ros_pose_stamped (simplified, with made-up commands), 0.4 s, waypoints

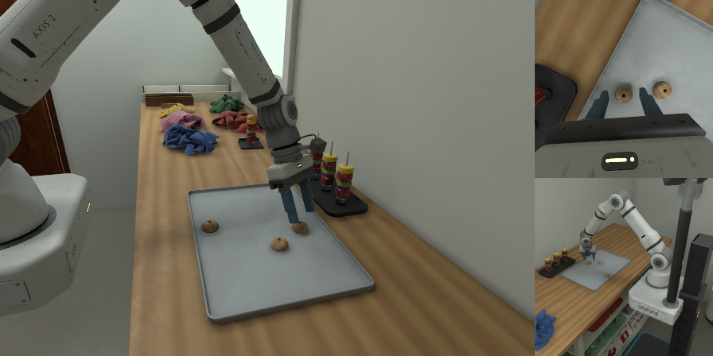R 619 -33 51, 19 -32 -93, -85 -53 1, 55. Base. Camera 334 -575 412, 31 85 -42, 94 -33 4
pose: {position: {x: 0.6190, y: -0.0329, z: 0.0508}, orientation: {x: 0.858, y: -0.476, z: 0.166, w: 0.096}}
gripper: {position: 0.0552}
base: {forward: 0.0000, left: 0.0000, turn_left: 0.000}

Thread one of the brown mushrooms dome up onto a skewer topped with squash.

pose: {position: {x: 0.6207, y: -0.0327, z: 0.0207}, orientation: {x: 0.858, y: -0.476, z: 0.165, w: 0.097}}
